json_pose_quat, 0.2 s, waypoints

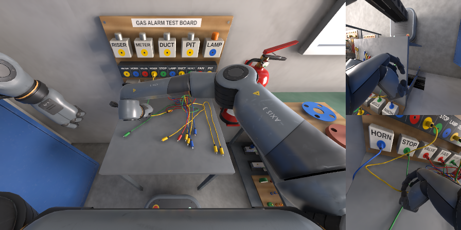R 533 168 786, 12 24 -96, 87 -49 -2, 0, tips 19 41 106, 25 56 108, 6 45 64, -14 43 56. L 408 372 954, 62 30 -72, 44 63 64, 6, tips 17 -30 107, 25 -63 109, 6 -44 75, -13 -40 67. Base. Head 0 50. Camera 128 0 1281, 65 0 -76, 0 -100 0
{"right": {"position": [0.533, 0.168, 0.786], "rotation": [0.077, -0.857, -0.497, -0.112], "gripper": 0.000, "thumb": [0.019, 0.041, 0.106], "index": [0.025, 0.056, 0.108], "middle": [0.006, 0.045, 0.064], "ring": [-0.014, 0.043, 0.056]}, "left": {"position": [0.408, 0.372, 0.954], "rotation": [0.254, 0.334, 0.866, 0.273], "gripper": 0.006, "thumb": [0.017, -0.030, 0.107], "index": [0.025, -0.063, 0.109], "middle": [0.006, -0.044, 0.075], "ring": [-0.013, -0.040, 0.067]}, "base": [0.000, 0.000, 0.000], "head": [-0.001, 0.869]}

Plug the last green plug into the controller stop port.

{"right": {"position": [0.516, 0.183, 0.794], "rotation": [0.075, -0.865, -0.482, -0.114], "thumb": [0.019, 0.046, 0.104], "index": [0.025, 0.050, 0.105], "ring": [-0.013, 0.043, 0.057]}, "left": {"gripper": 0.007, "thumb": [0.017, -0.031, 0.107], "middle": [0.006, -0.044, 0.076]}}
